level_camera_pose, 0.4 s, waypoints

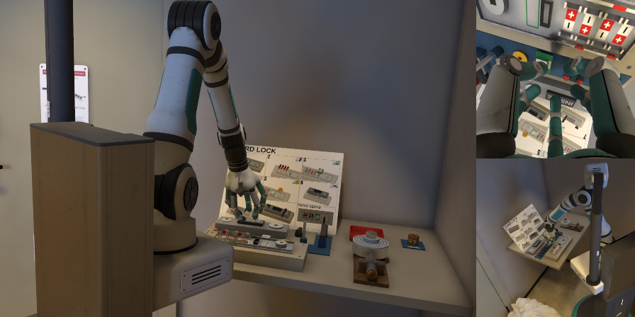R 53 414 1309, 25 95 17, -55 -1 83, 45, tips 0 -31 147, 29 -9 147, 18 25 147, -18 24 146, -29 -9 147. Base. Camera 528, 1 19 98, 100 -5 0
R513603577525595517445499583045t500500500i500500500m500500500r500500500l500500500 B500500500

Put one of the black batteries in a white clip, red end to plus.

R489610599512591539460468586045t500500499i500500499l500500499
